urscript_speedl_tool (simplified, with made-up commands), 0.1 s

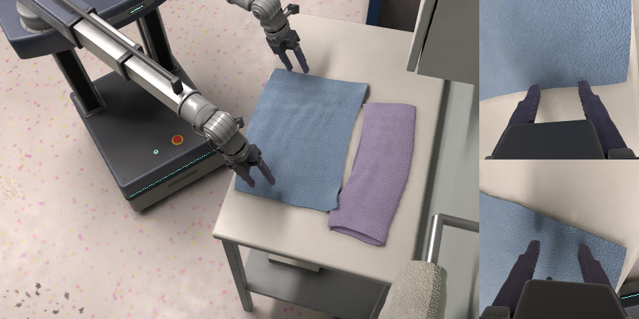R -57 1258 656, 33 94 -10, -93 34 10, 46. L 55 1257 1023, 33 94 -11, -81 35 47, 46. Camera 2105, -8 86 50, 100 9 0

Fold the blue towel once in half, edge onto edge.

right: speedl(in_tool([-0.023, 0.156, -0.013, -0.63, -0.14, 0.04]), a=5)
right: rq_move(109)
left: speedl(in_tool([0.049, 0.159, -0.016, -0.62, 0.17, -0.01]), a=5)
left: rq_move(110)
